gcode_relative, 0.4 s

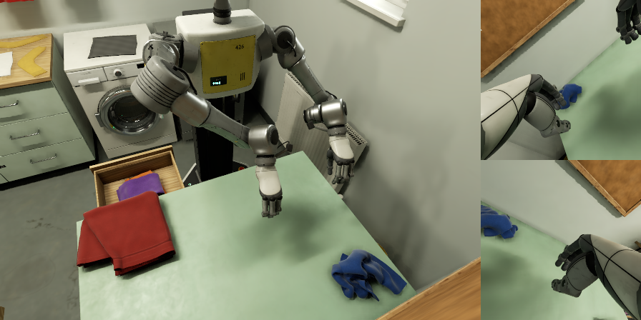R 647 -46 1003, 13 -3 -99, 96 -25 14, 28, tips 15 29 134, 25 73 136, 6 73 135, -12 73 131. L 618 223 1012, 21 -4 -98, -96 17 -21, 32, tips 15 -27 135, 25 -75 136, 7 -75 136, -11 -75 131. Base. Camera 1014 -342 1748, -60 28 -75, 38 92 5

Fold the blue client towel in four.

T1 G91 G1 X0.0 Y0.0 Z0.0 A0.0 B0.0 C0.0 S27.5
T2 G91 G1 X0.1 Y0.2 Z-0.1 A0.0 B0.0 C0.0 S31.4
M100 (base) 49.5 78.5 -0.1
